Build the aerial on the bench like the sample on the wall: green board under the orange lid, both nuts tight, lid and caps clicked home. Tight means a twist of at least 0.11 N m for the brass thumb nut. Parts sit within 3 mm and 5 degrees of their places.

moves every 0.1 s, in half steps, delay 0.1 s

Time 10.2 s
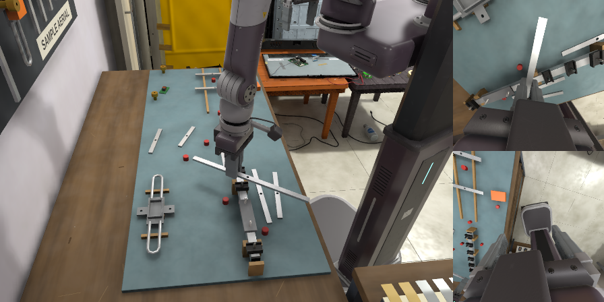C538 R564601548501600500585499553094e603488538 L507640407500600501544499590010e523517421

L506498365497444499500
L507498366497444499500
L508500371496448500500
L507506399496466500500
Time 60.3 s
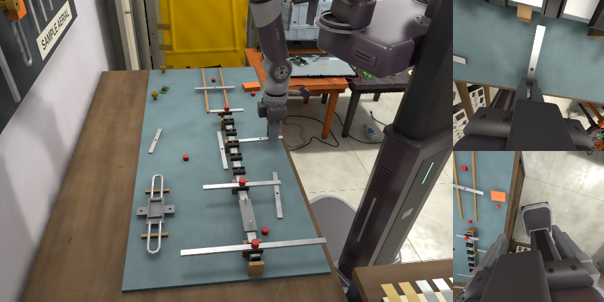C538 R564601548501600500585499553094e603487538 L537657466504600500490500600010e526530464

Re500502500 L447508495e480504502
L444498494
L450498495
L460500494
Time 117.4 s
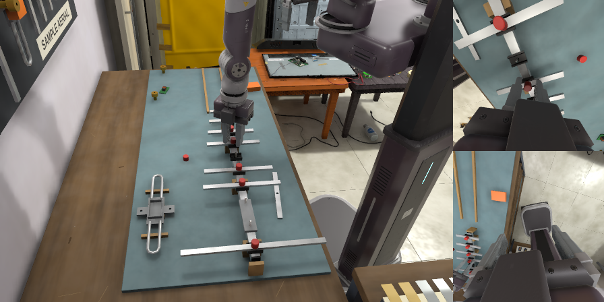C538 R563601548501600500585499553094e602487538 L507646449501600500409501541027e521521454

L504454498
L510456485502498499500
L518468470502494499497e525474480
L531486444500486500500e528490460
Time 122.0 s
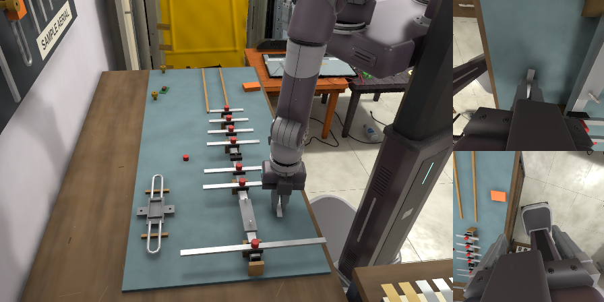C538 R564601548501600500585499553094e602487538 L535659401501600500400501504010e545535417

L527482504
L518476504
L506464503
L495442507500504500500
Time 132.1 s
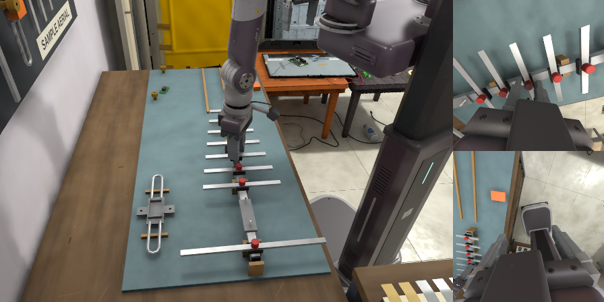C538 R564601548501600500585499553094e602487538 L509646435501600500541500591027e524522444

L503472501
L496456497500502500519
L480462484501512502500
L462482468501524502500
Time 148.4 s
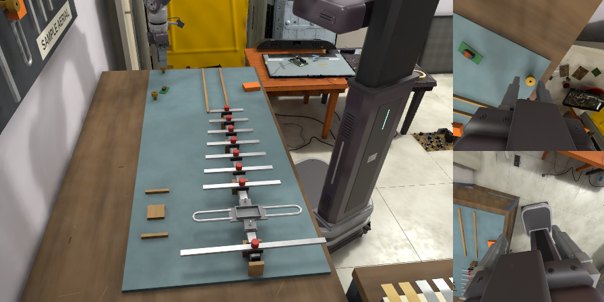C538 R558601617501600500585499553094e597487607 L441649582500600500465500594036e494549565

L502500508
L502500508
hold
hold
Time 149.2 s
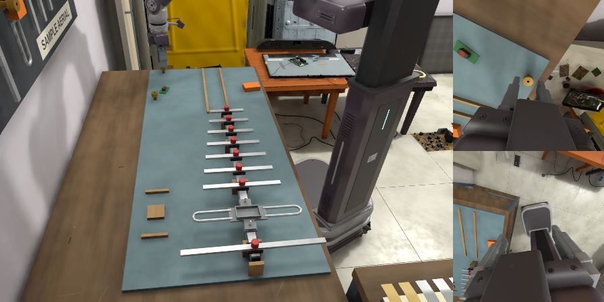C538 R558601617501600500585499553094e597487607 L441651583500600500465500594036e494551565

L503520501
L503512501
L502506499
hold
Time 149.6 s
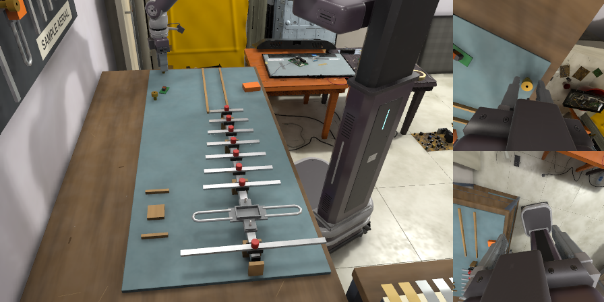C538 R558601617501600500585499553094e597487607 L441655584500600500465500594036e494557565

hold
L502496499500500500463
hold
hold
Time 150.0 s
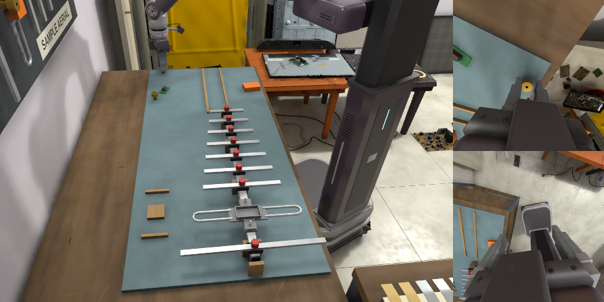C538 R558601617501600500585499553094e597487607 L440655584500600500465500594021e494558565

hold
hold
hold
L504494500
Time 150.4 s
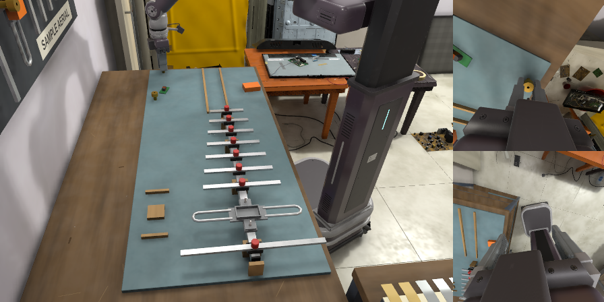C538 R558601617501600500585499553094e597487607 L440655584500600500465500594020e494558565

L504476500
L502454499
L502444499
L504450498
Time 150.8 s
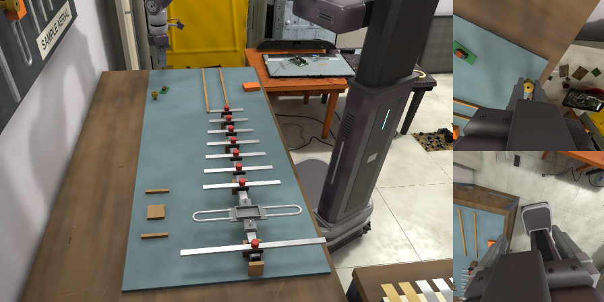C538 R558601617501600500585499553094e597487607 L440650584499600500465500594020e494553566

L504468500
hold
hold
hold
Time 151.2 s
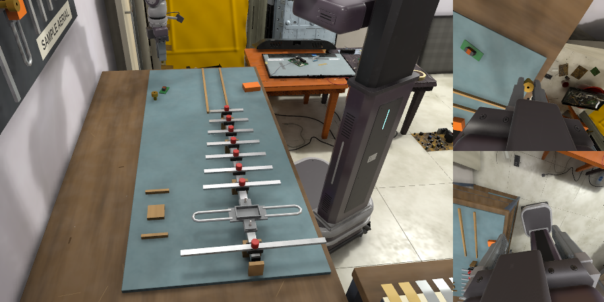C538 R558601617501600500585499553094e597487607 L441645584500600500465500594020e494546566

B499500500
B493504500
B481510500
B468516501
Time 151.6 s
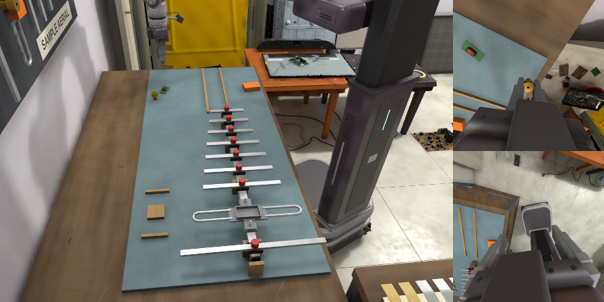C538 R558601616501600499585500553094e597487606 L441645583500600499465501594020e494547565

B456521501
B449525501
B445527501
B446527501
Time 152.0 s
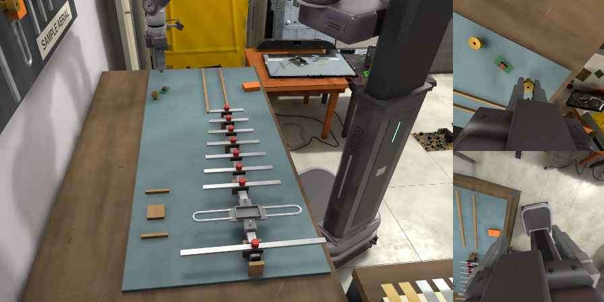C538 R560601594501600500585499553094e599487587 L443645560500600500465500594020e495546546

B451525501
B459521501
B471514500
B485507500
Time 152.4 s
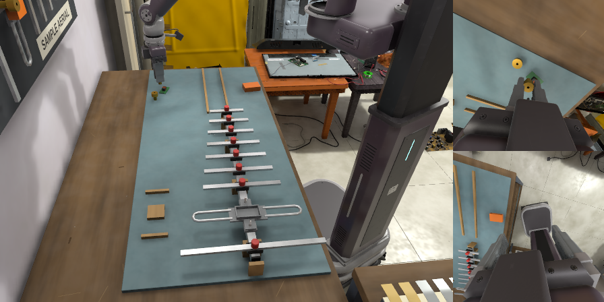C538 R562601572501600500585499553094e600487565 L444645538500600500465500594020e497547523

hold
hold
hold
hold
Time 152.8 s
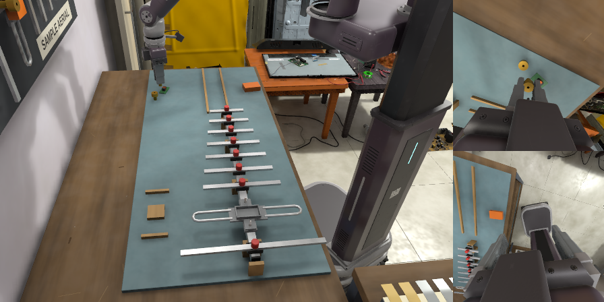C538 R562601571501600499585500553094e601487560 L445645537500600500465500594020e498546519

hold
hold
hold
hold
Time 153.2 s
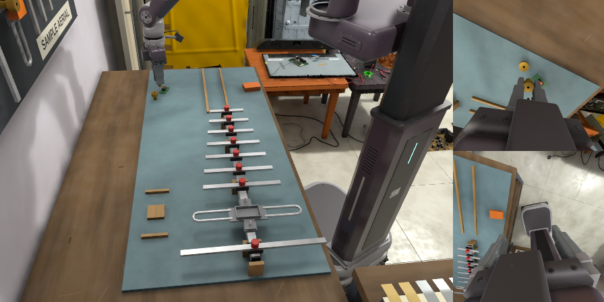C538 R562601570501600500585499553094e601487560 L445645536500600500465500594020e498547519

hold
hold
L515494474500488500500
L527492445500472500500
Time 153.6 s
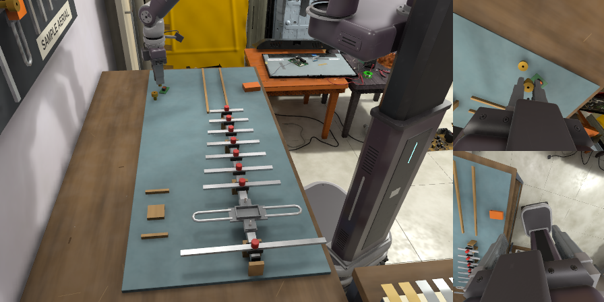C538 R562601571501600500585499553094e601487560 L445645537500600500464500593020e498547519

L539488416500450500500
L549488397500432500500
L556488384500422500500
L558488383499422498500
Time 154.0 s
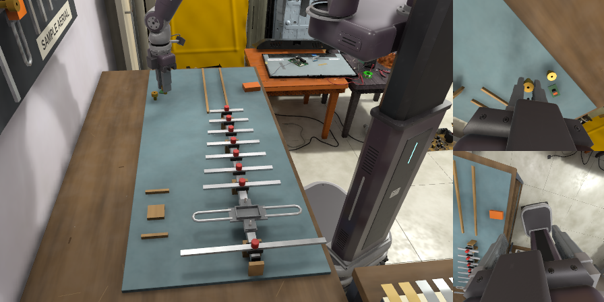C538 R562601571501600500585499553094e601487560 L453644518499600501431499572020e498536510

L558488383497422499500
L555488382497422499500
L555488382499420498500
L555490382499420498500
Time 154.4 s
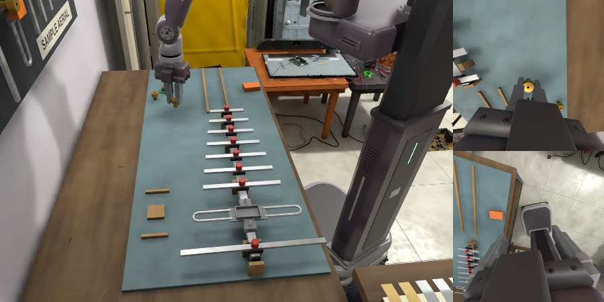C538 R562601571501600500585499553094e601487560 L464642493499600500403499525020e500526495

L557490381497420499500
L557490381497422499500
L556488379499420498500
L555490382499422498500
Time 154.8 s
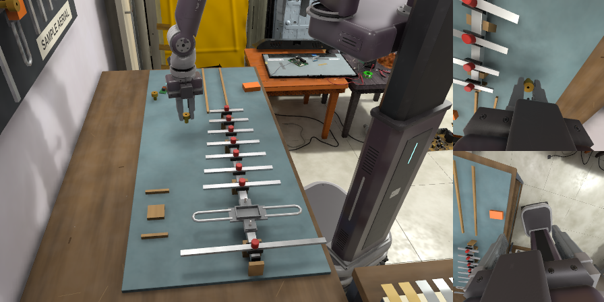C538 R562601571501600500585499553094e601487560 L475640469500600501405500468020e504521478

L554490380497422499500
L554490380497420499500
L554490380497420499500
L554492380497420499500
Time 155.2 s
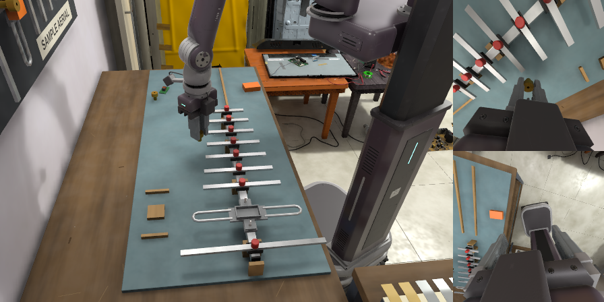C538 R562601571501600500585499553094e601487560 L485639444500600501437500422020e512520461

L556492379499420498500
L554492380499422498500
L552492381497422499500
L554494380496420497500
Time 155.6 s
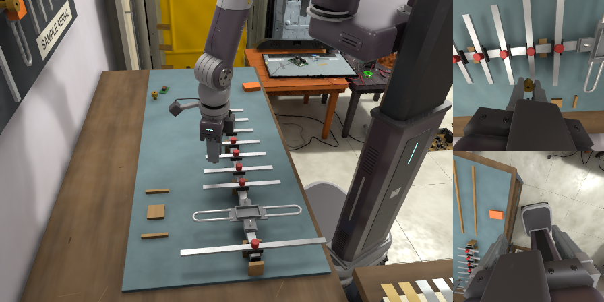C538 R562601571501600500585499553094e601487560 L496637420500600501489501401020e522521446

L554492380497420499500
L553492379497422499500
L552492381497422499500
L551494387497428499500
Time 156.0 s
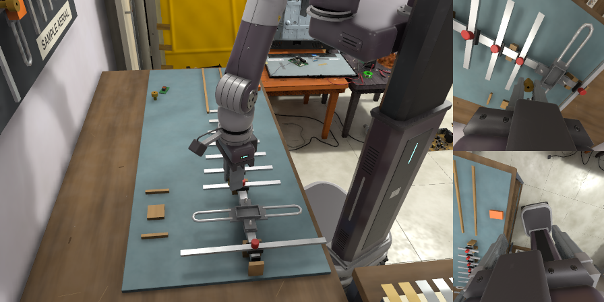C538 R562601571501600500585499553094e601487560 L507636395500600501544501410020e532526434

L541500412497454499500
L527508440
L514508470
hold
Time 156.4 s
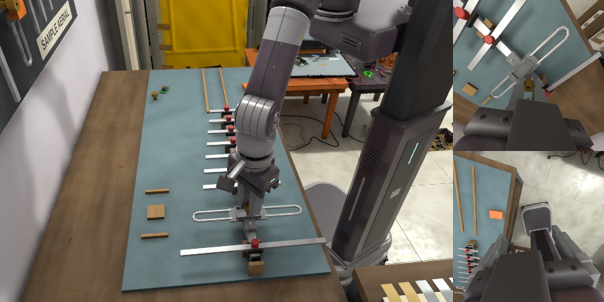C538 R562601570501600500585499553094e601487560 L514637378500600501566500425020e539535426

L500500500
hold
hold
hold
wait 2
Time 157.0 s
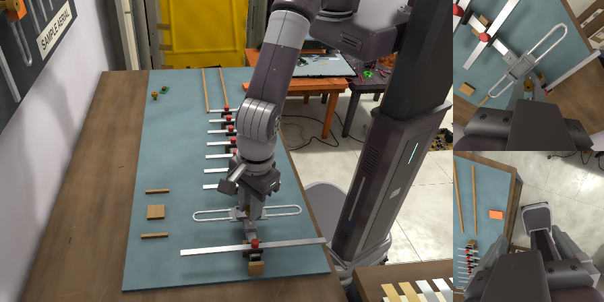C538 R562601570501600500585499553094e601487560 L514638378500600500566500425020e539536426

L500498504
hold
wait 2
L504498498
L505498493
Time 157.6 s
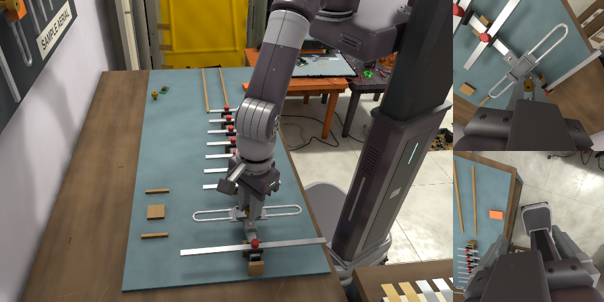C538 R562601570501600500585499553094e601487560 L514638378500600500566500425020e539536426

L503500494
hold
hold
hold
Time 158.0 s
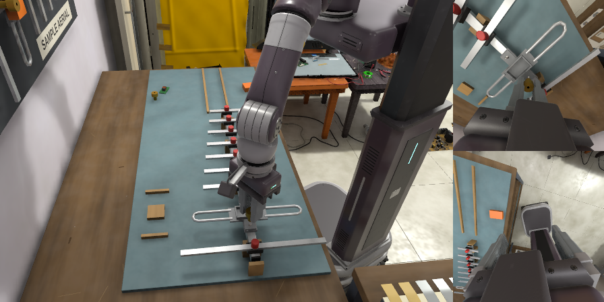C538 R562601570501600500585499553094e601487560 L515638377500600500566500425020e539538425

L501500502
L503504501
L504508498
L502508499
L500508500
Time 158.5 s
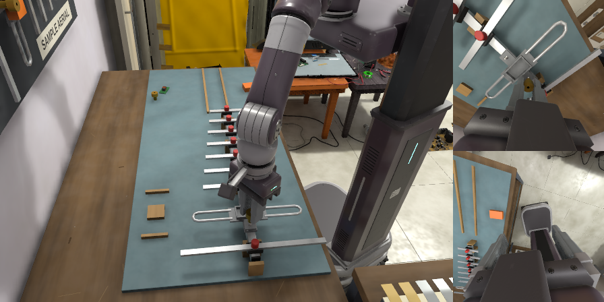C538 R562601570501600500585499553094e601487560 L515639376500600500566500425020e540539425

L501510502
L501510502
L501508502
L501498502
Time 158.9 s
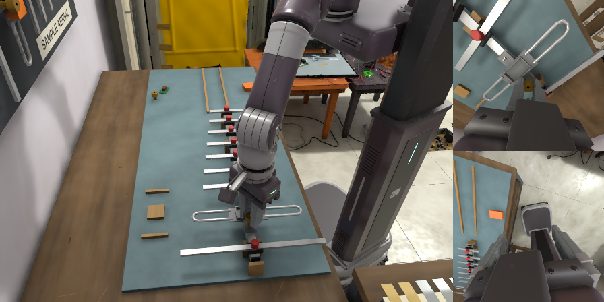C538 R562601570501600500585499553094e601487560 L515641376500600500566500425020e539541425

hold
hold
hold
hold
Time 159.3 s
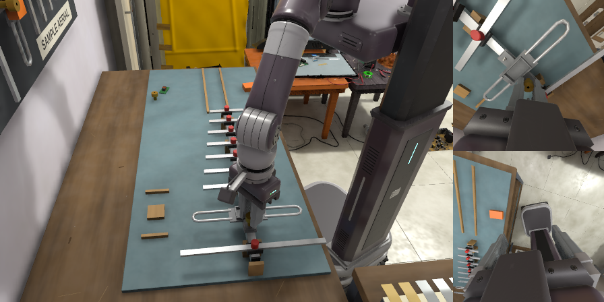C538 R562601570501600500585499553094e601487560 L515641376500600500566500425020e539541425

hold
L503498501500548500500
L502498499501596502500
L500498500501618502500
L500498500501620502500
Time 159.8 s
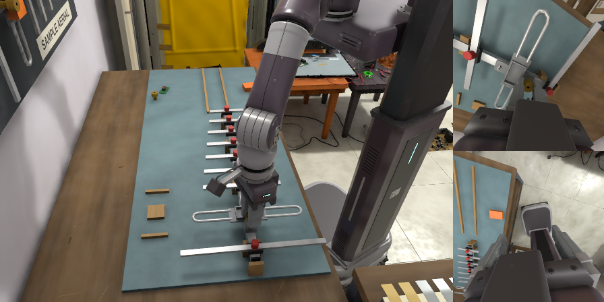C538 R562601571501600500585499553094e601487560 L515641376500600500528500404020e539541425

L501498502501620502500
L501498502501620502500
L499498503500620500500
L499498503502622499500
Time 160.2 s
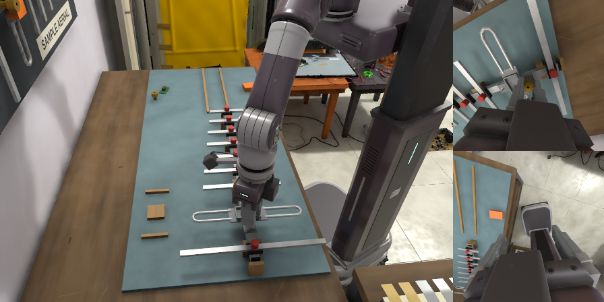C538 R562601570501600500585499553094e601487560 L515641376500600499445499416020e539541425

L499498503503622501500
L500498504501620502500
L500498504501622502500
L500498504502620499500
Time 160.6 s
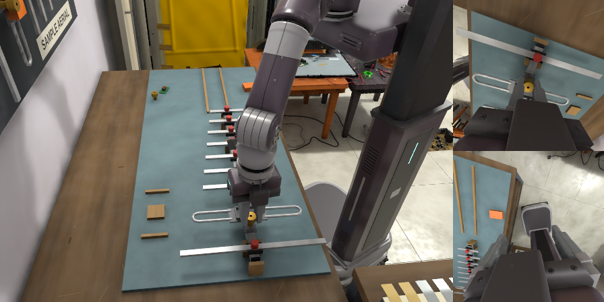C538 R562601570501600500585499553094e601487560 L515641376500600499401500488020e539541425

L500498504500622500500
L502498504501622502500
L502498504503620501500
L502498504502622499500
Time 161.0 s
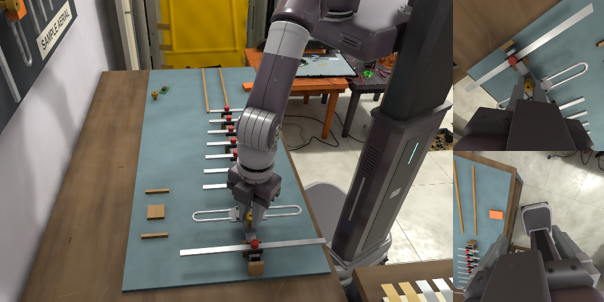C538 R562601570501600500585499553094e601487560 L515641376499600499427500569020e539541425

L502498504500622500500
L502498504501622502500
L502498504503620501500
L502498504502620499500
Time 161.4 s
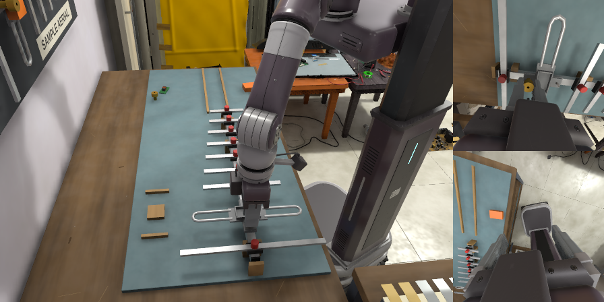C538 R562601570501600500585499553094e601487560 L515641376499600499506501600020e539541425

L504498503500620500500
L504498503500622500500
L504498503500622500500
L501498502500622500500
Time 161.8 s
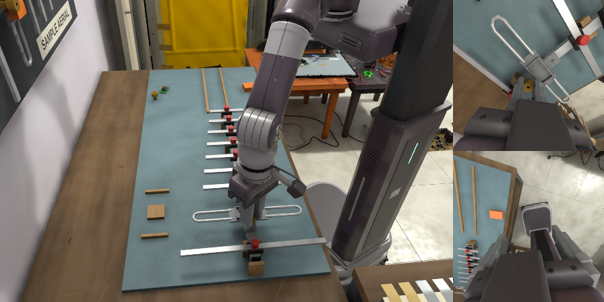C538 R562601570501600500585499553094e601487560 L515641376500600500580500560020e540541425

L503498501501620502500
L503498501503606501510
L501498502502522499509
L498498501500432500500
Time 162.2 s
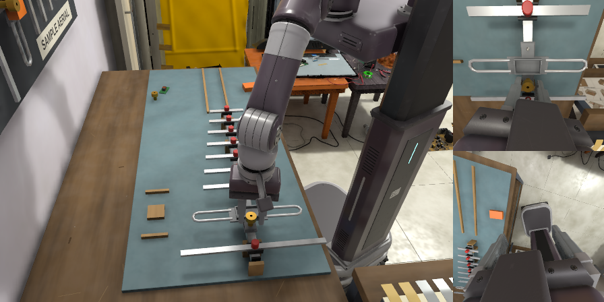C538 R562601570501600500585499553094e601487560 L515642376500600500599500488030e540541425

L499498503500386500500
L502498504499376498500
L502498504499374498500
L501498502499374498500
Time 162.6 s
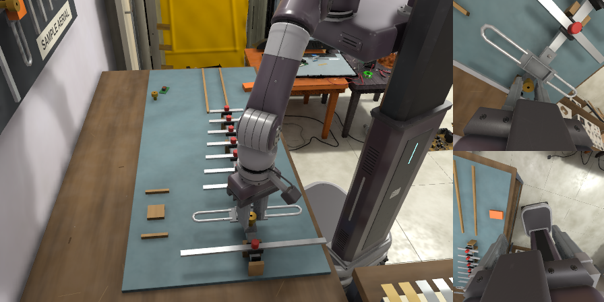C538 R562601570501600500585499553094e601487560 L515642376500600500579500562029e540541425

L501498502499374498500
L501498502499374498500
L501498502500376500500
L501496502498376501500
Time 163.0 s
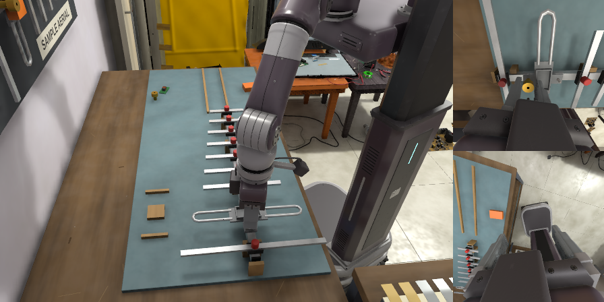C538 R562601570501600500585499553094e601487560 L515642376500600500500500600029e539542425

L501496502499376498500
L501496502499374498500
L501498502500376500500
L502498504500374500500
